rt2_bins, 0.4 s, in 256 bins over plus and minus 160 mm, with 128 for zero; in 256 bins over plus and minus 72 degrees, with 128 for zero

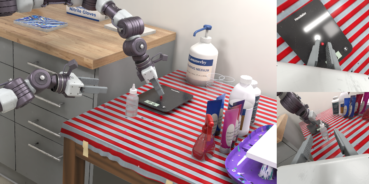R 477 301 886, 45 87 -18, 89 -46 0, 66. L 550 601 787, 42 35 -84, 63 -77 0, 21. Camera 1394 -843 1507, -51 77 -40, 81 58 9

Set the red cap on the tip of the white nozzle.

0 128 128 128 128 128 128 93 133 132 119 128 128 128 205
